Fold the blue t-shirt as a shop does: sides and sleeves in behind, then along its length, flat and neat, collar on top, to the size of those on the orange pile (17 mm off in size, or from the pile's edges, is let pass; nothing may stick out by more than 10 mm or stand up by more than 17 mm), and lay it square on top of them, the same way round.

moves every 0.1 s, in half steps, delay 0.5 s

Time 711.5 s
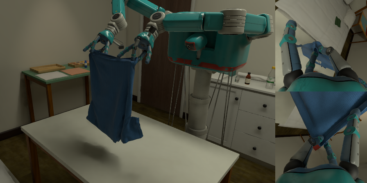C519 R447541514449564443457423452000t500500623i583500619m500512627r425500622e474471609 L493539468449564443457423453000t500495621i576500622m500488627r424500622e588501470

R467504476495500505500 L467488476495500505500
R466508474495500505500 L466488472494500507500
R468512472495500505500 L466490472494502507500
R470516473494500507500 L470492473494502507500
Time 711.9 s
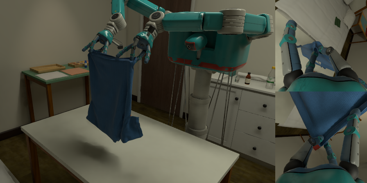C519 R446541513448564443457423453000t500500623i583500619m500512627r425500622e474472608 L492539467449564442457423453000t500495621i576500622m500488627r424500622e587501471

R477518477494500507500e495528474 L477494477495500505500
R483522481495500505500 L482496483495500505500
R492530485495500503500 L491502487495500505500
R497540487 L497512489
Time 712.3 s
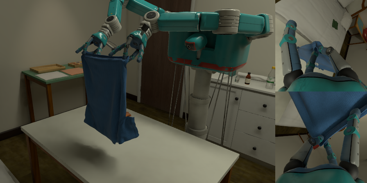C519 R439543507447560441459420455000t500500623i583500619m500512627r425500622e473476604 L484537461447560441460420455000t500495621i576500622m500488627r424500622e583502475

R504548485499500502500 L502524486
R511558482 L508532486
R515554483e501540473 L512532487
R518544486 L516528488
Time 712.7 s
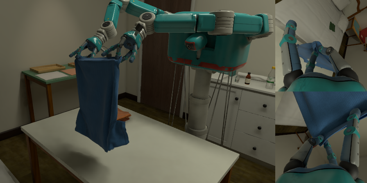C519 R433547502444556438463417459000t500500623i583500619m500512627r425500622e472482598 L478536456444556439463417459000t500495621i576500622m500488627r424500622e580503479

R522528487 L520518489
R525514486500500500500 L522510489
R527506485 L525506486
R530506483 L528504483502500499500
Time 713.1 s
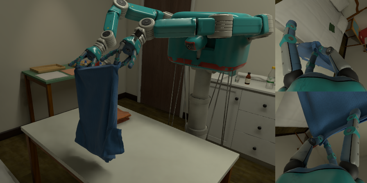C519 R433559498444555438463416460000t500500623i583500619m500512627r425500622e470492594 L478542453444554438463416460000t500495621i576500622m500488627r424500622e580507479

R533506480502500499500 L530502481
R535504479e512502470 L534502481
R536500477e514498471 L537502479
R537500477 L539500478501500498500
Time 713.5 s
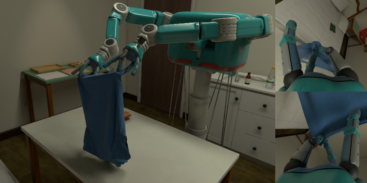C519 R437566494444555438463416460000t500500623i583500619m500512627r425500622e471497589 L481547450443554438463416460000t500495621i576500622m500488627r424500622e584509475

R539502478 L540500476
R539502478 L540500476
R538502475501500498500 L542502476
R538500475 L542500474502500499500
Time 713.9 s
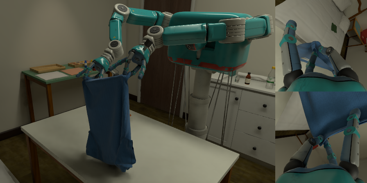C519 R444569490444556439462417459000t500500623i583500619m500512627r425500622e473498584 L488548445444555439463417459000t500495621i576500622m500488627r424500622e589509468

R540500476e518502472 L540500476
R537500477502500501500e521500469 L539502478
R537502479e520502472 L539502478
R535502479 L537500479e532492482
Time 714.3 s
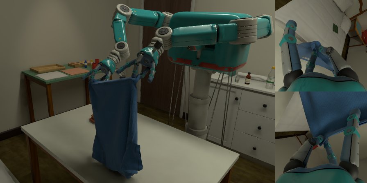C519 R452570484444556439462417459000t500500623i583500619m500512627r425500622e476499578 L496549440444556439462417459000t500495621i576500622m500488627r424500622e597509461

R535502479501500498500 L534502481501500498500
R534502481 L534502481
R534504482 L536504481502500499500
R536502481 L536502481
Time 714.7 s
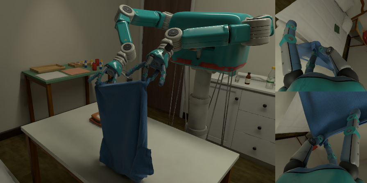C519 R461571479445557439461418458000t500500623i583500619m500512627r425500622e480500572 L505550434444557440462418458000t500495621i576500622m500488627r424500622e606509455

R536502481502500499500 L536502483501500498500
R534502482 L534502482501500498500
R536502481e526502474 L536502483
R536502481 L536502481502500499500
